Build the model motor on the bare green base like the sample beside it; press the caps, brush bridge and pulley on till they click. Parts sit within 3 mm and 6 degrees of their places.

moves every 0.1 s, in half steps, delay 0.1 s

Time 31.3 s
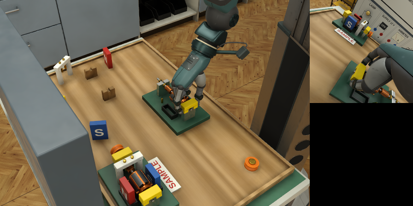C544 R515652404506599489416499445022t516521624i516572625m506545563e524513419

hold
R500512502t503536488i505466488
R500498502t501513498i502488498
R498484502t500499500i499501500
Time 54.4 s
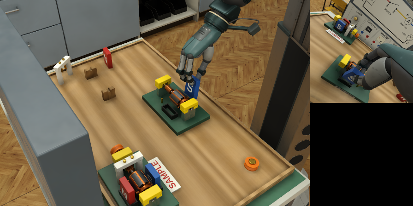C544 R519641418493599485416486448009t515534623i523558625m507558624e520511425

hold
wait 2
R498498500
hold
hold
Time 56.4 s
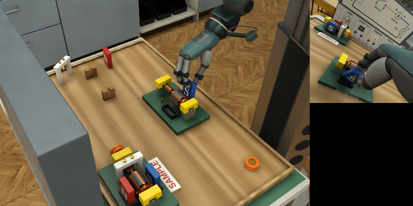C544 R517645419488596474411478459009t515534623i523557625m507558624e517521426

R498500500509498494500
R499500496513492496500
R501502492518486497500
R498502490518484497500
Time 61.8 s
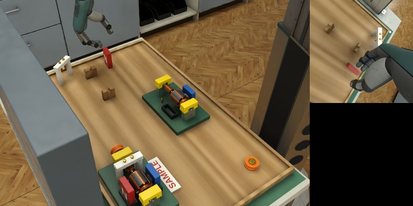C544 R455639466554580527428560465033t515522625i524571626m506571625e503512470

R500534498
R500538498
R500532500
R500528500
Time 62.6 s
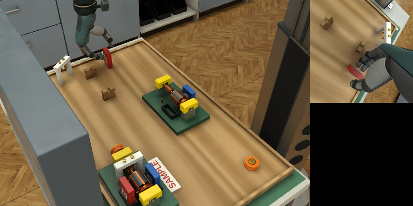C544 R455651466554580527428560465033t515522625i524571626m506571625e501523469

hold
hold
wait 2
Rt501507500i500494500m500495500
hold
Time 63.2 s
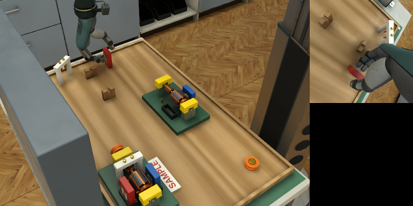C544 R455653466554580527428560465033t515522625i524571626m506571625e501525469

Ri500494500m500495500
Rt500505500i500494500m500495500
Rt500505500i500494500m500495500
Rt500502500i500494500m500495500
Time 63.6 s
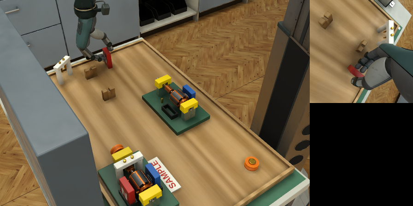C544 R455653466554580527428560465022t516528625i524565626m506566625e501524469

Rt500502499i499498499m500499499
Rt500509497i499496498m500497498
Rt501517494i498493497m500495497
Rt502521493i498490497m500492497
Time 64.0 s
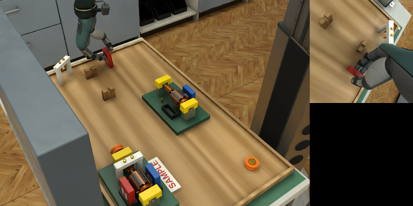C544 R455653466554580527428560465016t515530624i524561625m506562625e501524469

R504486497t502518494
R509462492500500502500t502515495m499491496
R520446476499502508500t501513496i499489496
R540444452497502517500
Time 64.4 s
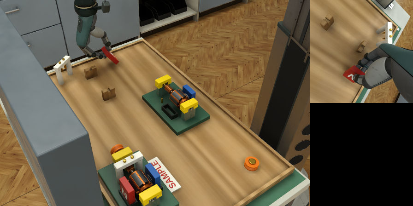C544 R456650465553580526428560465009t516536623i523560625m506561625e501520469

R555452435496500521500m500492497
R562460430494500523500
R564470427492502524500
R564476427490502522500
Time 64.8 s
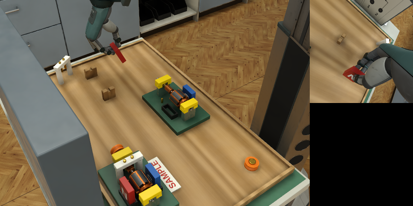C544 R466640453541588524419547464009t515535623i524559625m506560624e507502461

R566480425488500523500
R568482425486500523500
R570484424484500521500
R570488424482500522500
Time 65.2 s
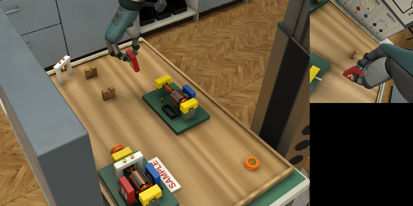C544 R479635437524596516412528461009t515535623i524559625m506560624e513492451

R570492424479498520500
R570494426477498518500
R570502426475498517500
R568512429472498515500
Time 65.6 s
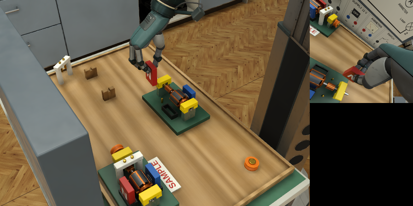C544 R493633421509600501410508457009t515535623i524559625m506560624e519491440

R555524445478498512500
R529536470487498506500
R508534490
R502518498
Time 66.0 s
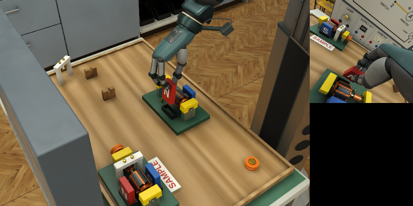C544 R503638409500599486411494455009t515535624i524559625m506560624e521500429

hold
hold
hold
R501504504496504501500
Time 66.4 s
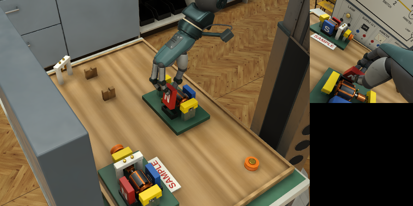C544 R504641409500599485411494455009t515535624i524559625m506560624e520503428

R501510506492506501500
R503510506492508501500
R503510504494506501500
R502512502
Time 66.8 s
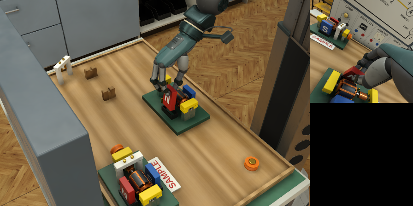C544 R504642409499598481409491459009t515535624i524559625m506560624e519506428

R500514502
R500510500
R500506500
R501502504
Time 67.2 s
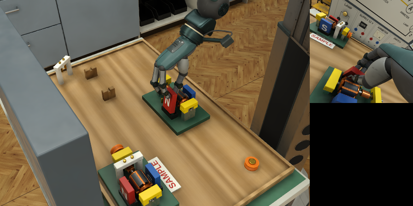C544 R504645410499598480409491460009t515535624i524559625m506560624e518509427

R501498508
R501498508502502498500
R499498504505500495500
R500500498509494496500
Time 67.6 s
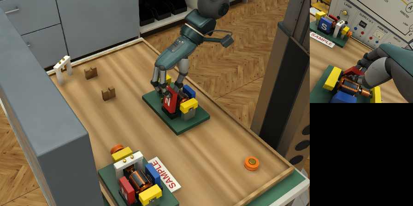C544 R504645411499598480408491461009t515535624i524559625m506560625e518509428

R501502496514486497500
R501502494516484499500
R501504492516484497500
R496506491513490492500
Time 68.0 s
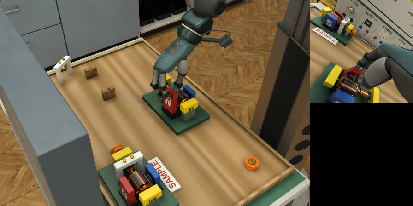C544 R504645410502599489412497453009t515535623i524559625m506560625e519507427

R492506491512496488500t503515495i498492497
R495504495506500491500
hold
hold
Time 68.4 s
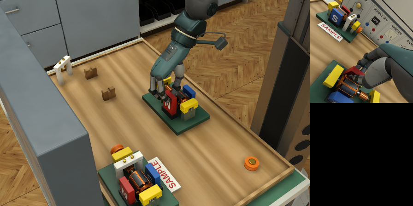C544 R503647409509600498414506449009t515535624i524559625m506560625e520504427

hold
hold
R500500502
R502502502
hold
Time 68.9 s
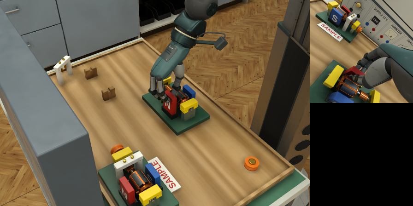C544 R503647409509600497414507449009t515535624i524559625m506560625e520504427

hold
Rt502510497i499493498m499494498
Rt501504499i500498499m500498499
Rt500499500i500501500m500501500
